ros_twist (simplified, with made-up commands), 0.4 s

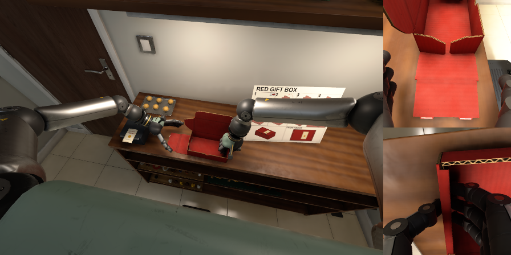R 485 -106 34, 6 0 -100, 2 100 0, 3, tips 0 -11 142, 23 11 145, 0 10 145, -23 10 145. L 493 175 64, -3 -80 -60, -100 6 -4, 126, tips 0 79 142, 23 -78 144, 0 -78 144, -23 -78 145. Base. Head 11 55. Camera 124 14 707, 56 11 -82, 19 -98 0

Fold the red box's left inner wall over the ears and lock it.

right_twist: {linear: {x: 0.000, y: 0.000, z: 0.000}, angular: {x: 0.00, y: 0.00, z: 0.00}}
right_gripper: {position: 0.000}
right_thumb: {thumb_x: 0.000, thumb_y: 0.000, thumb_z: 0.000}
right_index: {index_x: 0.000, index_y: 0.000, index_z: 0.000}
right_middle: {middle_x: 0.000, middle_y: 0.000, middle_z: 0.000}
right_ring: {ring_x: 0.000, ring_y: 0.000, ring_z: 0.000}
left_twist: {linear: {x: -0.009, y: 0.036, z: 0.031}, angular: {x: 0.18, y: -0.55, z: -0.32}}
left_gripper: {position: 0.116}
left_thumb: {thumb_x: 0.000, thumb_y: -0.027, thumb_z: 0.004}
left_index: {index_x: 0.000, index_y: 0.033, index_z: 0.004}
left_middle: {middle_x: 0.000, middle_y: 0.033, middle_z: 0.006}
left_ring: {ring_x: 0.000, ring_y: 0.032, ring_z: 0.001}
cmd_vel: {linear: {x: 0.000, y: 0.000}, angular: {z: 0.000}}
head: {pan: 0.00, tilt: 0.00}
